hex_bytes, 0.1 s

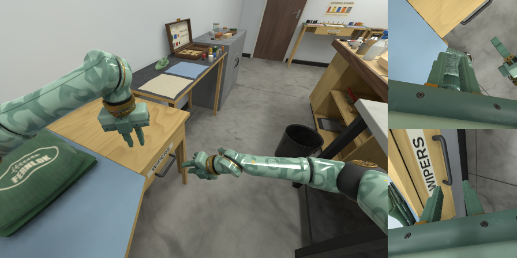R -25 523 323, -72 63 31, 60 78 -19, 32. L -176 325 292, 0 100 0, 98 0 21, 22. Base. Head -3 43. Camera 1298, 0 68 73, 100 0 0

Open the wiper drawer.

81A80F8D48767FD837B4B800800800800800800CC0800800800800800
